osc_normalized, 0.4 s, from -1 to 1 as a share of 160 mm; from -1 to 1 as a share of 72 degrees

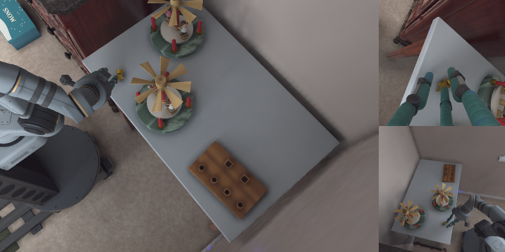R 426 -88 41, 45 48 -75, 17 78 60, 34. Camera 323 -652 1051, 20 23 -95, 77 -63 0

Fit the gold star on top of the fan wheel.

[0.071, -0.119, -0.005, 0.284, -0.058, -0.112, 0.48]
